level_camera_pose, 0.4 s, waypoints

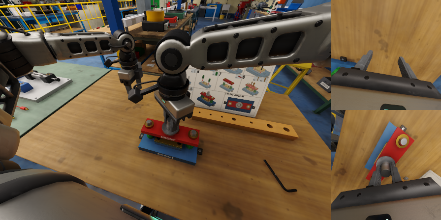R 17 278 209, 0 100 0, -50 0 86, 24. L -142 316 433, 0 100 0, 28 0 96, 72. Base. Head 19 46. Camera 409, 0 72 70, 100 0 0
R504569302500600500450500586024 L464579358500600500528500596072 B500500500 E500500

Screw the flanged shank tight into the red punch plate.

R504569302500600500479500598000
